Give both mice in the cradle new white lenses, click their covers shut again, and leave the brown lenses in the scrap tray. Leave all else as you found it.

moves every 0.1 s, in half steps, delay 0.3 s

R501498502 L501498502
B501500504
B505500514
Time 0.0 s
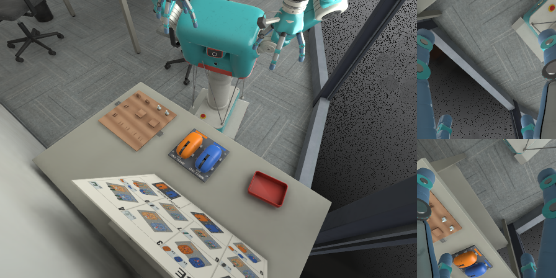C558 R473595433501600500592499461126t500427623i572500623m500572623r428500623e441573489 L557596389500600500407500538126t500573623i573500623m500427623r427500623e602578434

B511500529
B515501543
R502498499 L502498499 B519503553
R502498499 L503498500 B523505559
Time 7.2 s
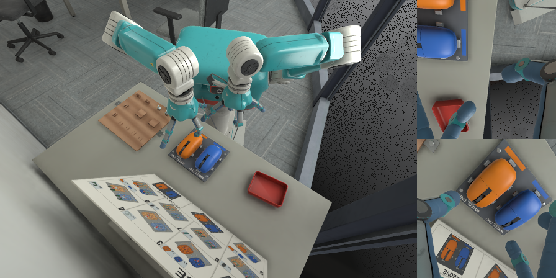C558 R485624338500600500579500439073t500456623i594500611m500542623r406500611e440585392 L523625348500600500479500598043t500531615i595500610m500475611r405500610e590580373

R501494504 L501494504
Lt500498500
hold
hold
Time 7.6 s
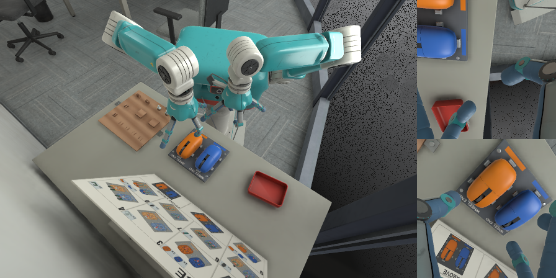C558 R485624338500600500579500439073t500456623i594500611m500543623r406500611e440585392 L523625348500600500478500598040t500527611i597500608m500474611r403500608e590580373

R500520503e494498502 L492520499
R500544503e486502500 L482546495
R498560501e481510494 L475564493500498500500
R500568500e479516490 L473572492
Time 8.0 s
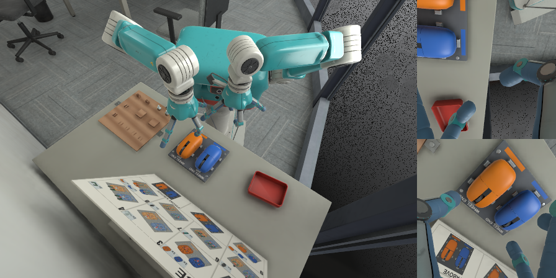C558 R485625338500600500579500439073t500456623i594500611m500543623r406500611e440585393 L522626348500600500478500598039t500526611i597500608m500474611r403500608e590581373

R501564502500502500500e484514491 L474566494
R501550504 L479552495
R501528504 L490532500
R500512503 L497512502
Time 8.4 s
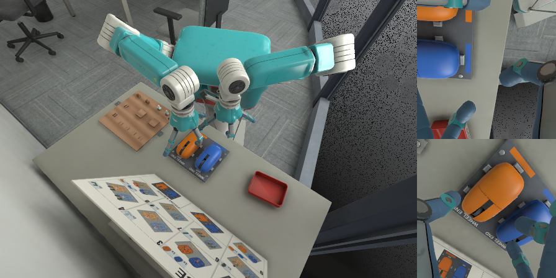C558 R485638338500600500579500439073t500456623i594500611m500543623r406500611e437587391 L517640346500600500477500597039t500526611i597500608m500474611r403500608e586583369

hold
R500498500 L501498502
hold
hold
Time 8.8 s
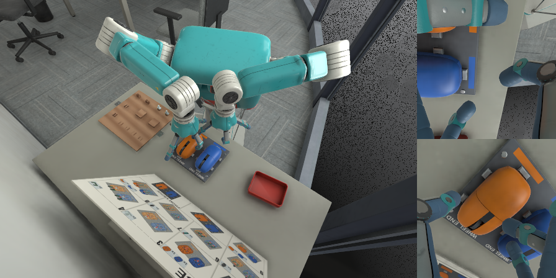C558 R485644339500600500579500438073t500456623i594500611m500543623r406500611e435588390 L515646346500600500477500597039t500526611i597500608m500474611r403500608e584586367

R500514503t500504500i503500498m500496500r497500498 L500512503
R500534503t500505500m500495500 L500526503
R498540501t500505500m500495500 L501526502502500499500
R501532502t500505500m500495500 L501516502
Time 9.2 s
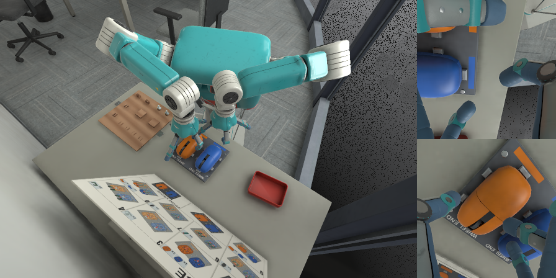C558 R485646338500600500579500438072t500457623i594500610m500542623r406500610e435589390 L515648346500600500478500597039t500526611i597500608m500474611r403500608e584586366

R502516503497500500500t500505500m500495500 L502514503i499500501
Rt500506500m500495500 L501518502500500500500e499502498
Rt500506500m500495500 L498520501i496500504e493502497
Rt500506500m500494500 L498522501e489506495
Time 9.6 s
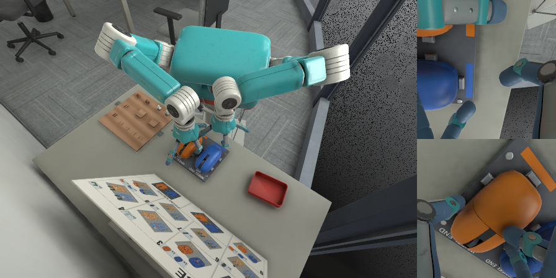C558 R485653339500600500579500438060t500463624i596500609m500537623r404500609e433591388 L515652346499600500477500597039t500526611i600500605m500474611r403500608e584588365

Rt500501500m500495500 L498520501i493500507
R499498498t500508498m500491498 Li491500508
Rt500522491i496500503m500472488r504500503 Li490500509
Rt500533483i495500504m500459475r505500504 Li490500510
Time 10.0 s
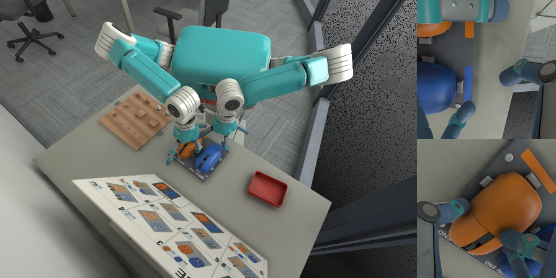C558 R485653339500600499579500438052t500467624i596500608m500533624r404500608e433591388 L515654346496600499477500597039t500526611i603500602m500474611r403500608e586588365

R500494500t500536479i495500504m500455469r505500504 Li491500508
R500488500i495500504r505500504 Li490500509
R499480498t500535480i495500504r505500504e506490505 Li486500512
R500478500t500534481i495500504r505500504 Li486500512
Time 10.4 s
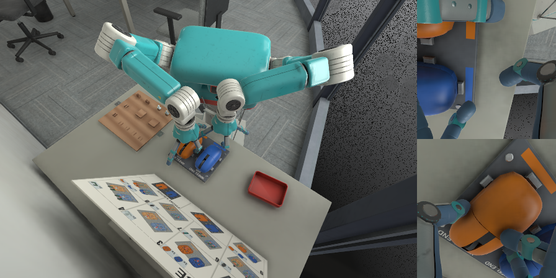C558 R485653339500600500579500438048t500469623i592500612m500531623r408500612e433591388 L515654346494600499477500597039t500526611i602500603m500474611r403500608e587588365

R498488501i494500504r506500504
Li487500510
Ri494500503r506500503 Li487500510
Ri494500503r506500503 Li487500510
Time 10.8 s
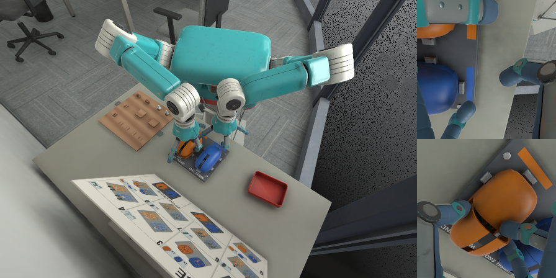C558 R485650339500600499579500439048t500470623i587500616m500531623r413500616e434590389 L515654346494600498477500597039t500526611i599500606m500474611r403500608e587588365

Ri494500503r506500503 Li486500510
Ri494500503r506500503 Li486500510
R499498498 Li486500510
Li485500510
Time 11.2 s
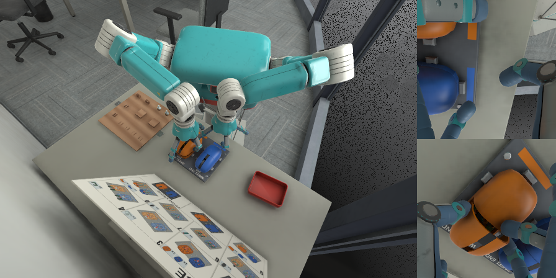C558 R485650339500600499579500439048t500470623i580500620m500531623r420500620e434590389 L514654346493600498477500597039t500526611i599500606m500474611r403500608e587588365

hold
Li485500510
Li487500509
Li488500508
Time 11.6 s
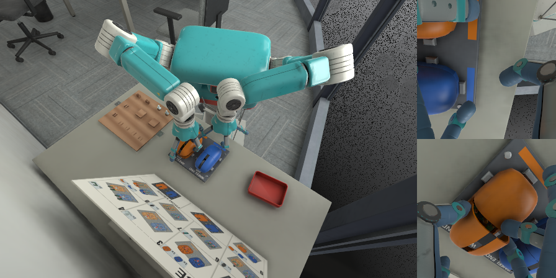C558 R484650338500600499579500438048t500470623i576500621m500531623r424500621e434590389 L514654346494600498477500597039t500526611i599500605m500474611r403500608e587588365

R500486500 L505506504i488500508
R500466500 L505484504i488500509
R481456497 L498466501504498485500
R445466492 L489458498503492491500i491500507
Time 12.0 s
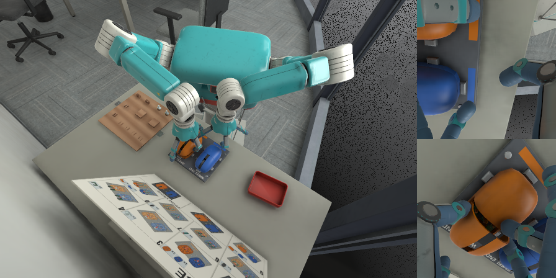C558 R484649338500600500579500438048t500470623i576500622m500531623r424500622e434590389 L514653346494600498477500597039t500526611i597500607m500474611r403500608e586588365

R416480488e453500516 L467464491501480494500i500500501
R408492486e448504517 L443482481499464496500i507500495
R405496486e449508514 L427494475500454497500i509500494
R404498484e450512513 L423496473500452500500
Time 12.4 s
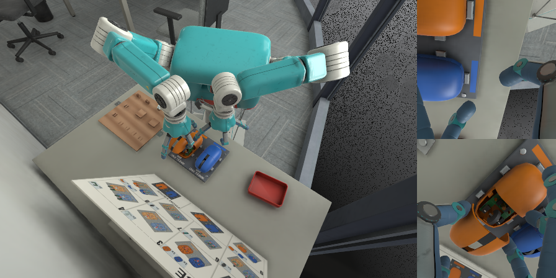C558 R474642336500600499579499438048t500470623i576500622m500531623r424500622e428589392 L511646345499600500470500595039t500526611i587500615m500474611r403500608e580586366

R406498485e455514512 L426498474500452500500
R408498486e456516511 L426498474498452501500i501500499
R413512487e461518507 L434504478498458501500
R430534490 L450514484498468501500
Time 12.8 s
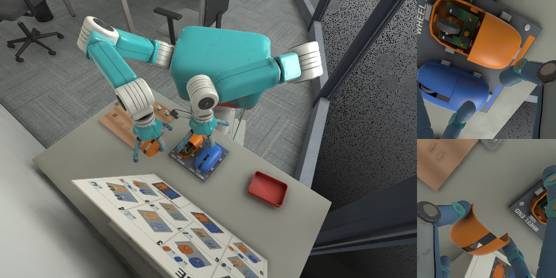C558 R453642333500600500579499439048t500470623i576500622m500531623r424500622e417591395 L495645339500600501438499579039t500526611i596500609m500474611r403500608e561590367

R457552494 L470518489500480500500
R481556497 L487512495500492500500i502500498
R497546500
R502530503
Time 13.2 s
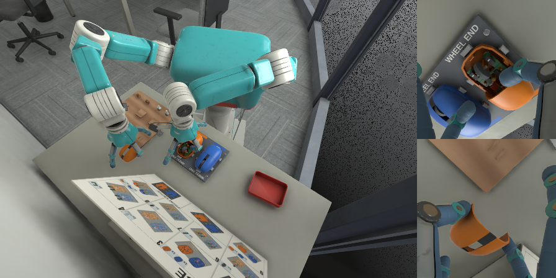C558 R438648331500600500579499438048t500470623i576500622m500531623r424500622e410594397 L484648335500600500421500562039t500526611i595500610m500474611r403500608e549595368

R502516503
hold
hold
hold
